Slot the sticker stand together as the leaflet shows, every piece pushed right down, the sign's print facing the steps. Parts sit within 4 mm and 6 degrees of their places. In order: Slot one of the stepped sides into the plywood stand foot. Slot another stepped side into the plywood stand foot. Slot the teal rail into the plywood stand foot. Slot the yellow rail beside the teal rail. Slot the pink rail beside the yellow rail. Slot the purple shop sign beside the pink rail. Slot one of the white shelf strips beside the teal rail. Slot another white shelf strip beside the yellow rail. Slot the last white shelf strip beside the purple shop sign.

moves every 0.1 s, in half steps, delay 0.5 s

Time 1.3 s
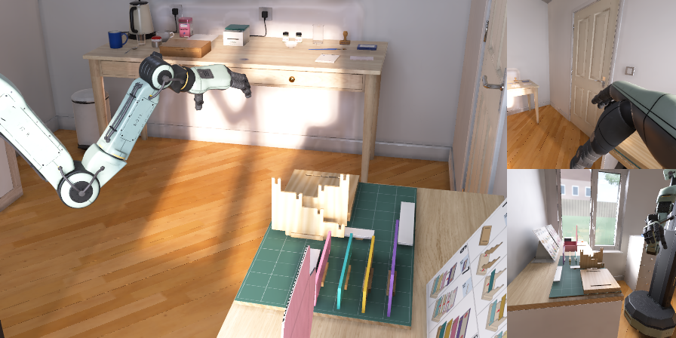C525 R476634666517576563591464519115t519487648i527625649m505626650r484626645e388666594

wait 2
Ri501500500m501500500r500488501
Ri502500500m502500500r500451492
Ri503500500m502500500r502430465
Rm502500500r503440438
Rr504471444
hold
Rr500500491
Ri500499500r500500498
R503500495498498499500t500504501i500494501m500496500
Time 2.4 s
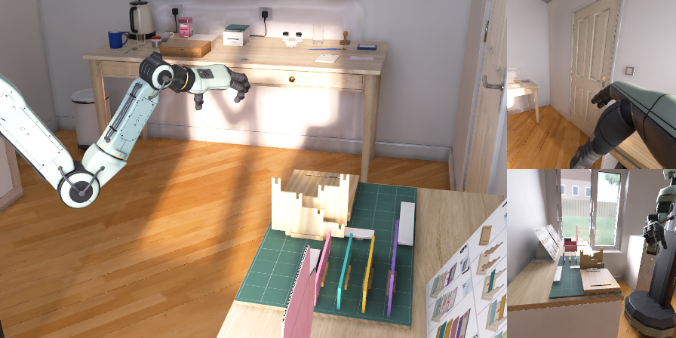C525 R476634666518576563591464519115t519487648i529625649m507626650r483577636e388666594

R510502485496496498500t500507501i500491501m500493500
R520504470493492496500t500510501i500489500m500490500
R529504454488488493500t500510500i500489500m500489500
R536506440483484493500t500510500i500490500m500489500
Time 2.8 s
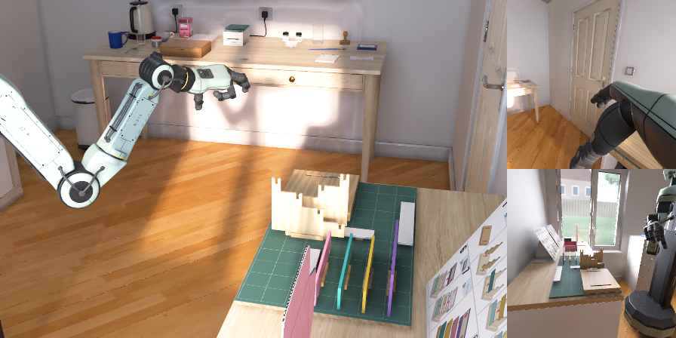C525 R476634666518576563591464519115t519487647i530625649m508626650r487548581e388666594

R544510428480480492500t500510500i500490500m500489500
R549508424479480489500t500511500i500489500m500489500
R549510424479480489500t500512500i500489500m500489500
R547510423478480491500t500511500i501489500m500489500
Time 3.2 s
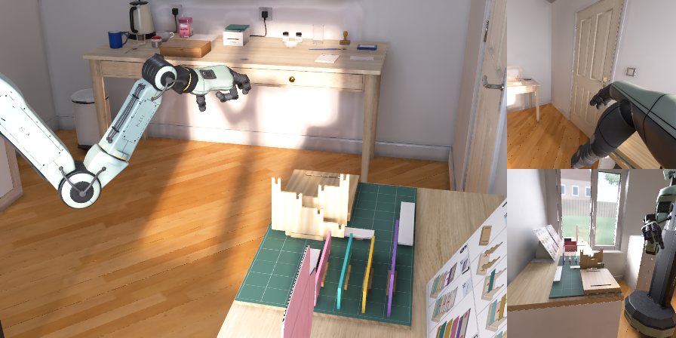C525 R477634664517577561590463522107t520492649i530617650m508621650r487548580e390666593

R547508423478480491500t500510500i500489500m500489500
R547508423479480489500t500510500i500489500m500489500
R547510423479480489500t500509500i500489500m500489500
R547510423478480491500t500509500i500489500m500489500
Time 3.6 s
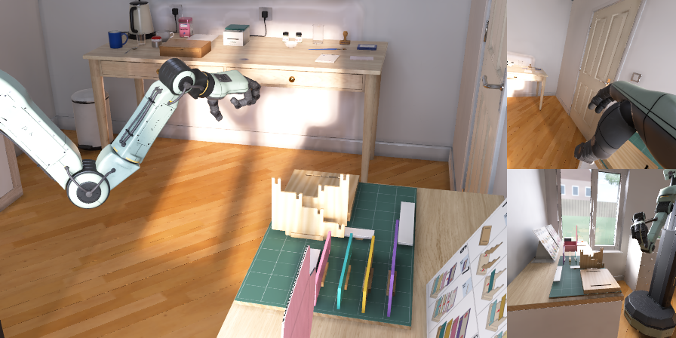C525 R486636650515584552584461538081t520505649i530604650m508607650r487548580e398662587

R547510423476480490500t500510500i500494500m500489500
R547510423476478490500t500510500i500496500m500495500
R547510423479480489500t500500499i500498500m500499500
R544508430481482490500t500506498i500495498m500496498r500500498
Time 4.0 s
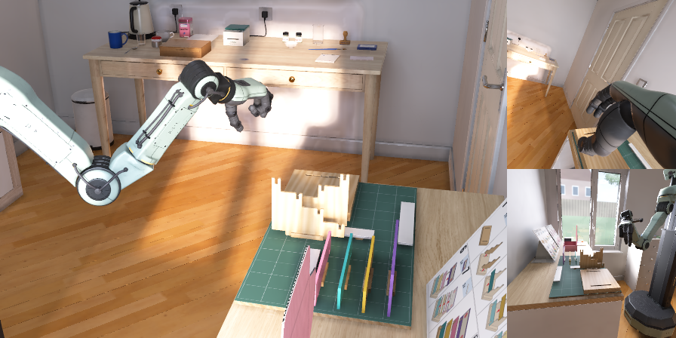C525 R498639630515591538571463560050t520520649i530588650m508591650r487548580e408657579

R537508438481484492500t500501500i500499500m500498500r500500499
R529506454486488493500t500503501
R518504471489492494500t500499501i500502501m500501501r500500501
R509500482t500507499i500497499m500496499r500500499
